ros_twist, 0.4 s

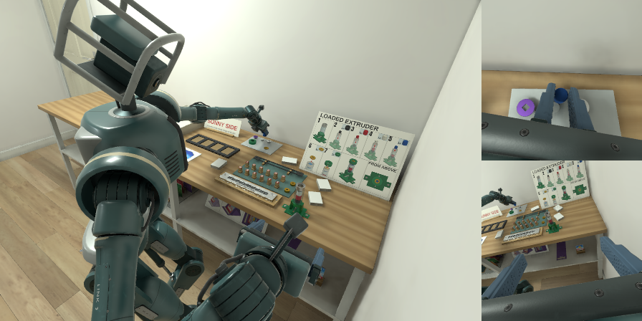R 370 -353 1130, 54 73 -41, 78 -62 -7, 110. L 576 690 861, 53 41 -74, 60 -80 -1, 20. Base. Camera 219 -679 1510, 14 84 -52, 99 -13 4

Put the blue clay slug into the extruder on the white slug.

right_twist: {linear: {x: 0.000, y: 0.000, z: 0.000}, angular: {x: 0.00, y: 0.00, z: 0.00}}
right_gripper: {position: 0.110}
left_twist: {linear: {x: -0.003, y: -0.205, z: 0.074}, angular: {x: -0.01, y: 0.00, z: -0.19}}
left_gripper: {position: 0.017}
cmd_vel: {linear: {x: 0.000, y: 0.000}, angular: {z: 0.000}}
